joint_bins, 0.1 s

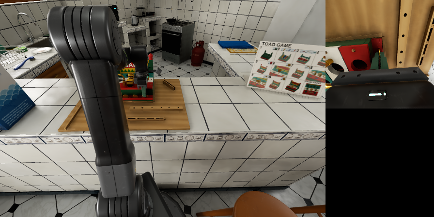R joints 26 29 77 0 74 -85, 479 -278 64, 0 0 -100, -86 51 0, 4. Torso joints 368. Base. Head -32 42. Camera -98 -45 505, 63 -39 -67, -53 -85 0

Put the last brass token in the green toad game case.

128 128 128 128 128 128 32 128 128 128 128 128 128
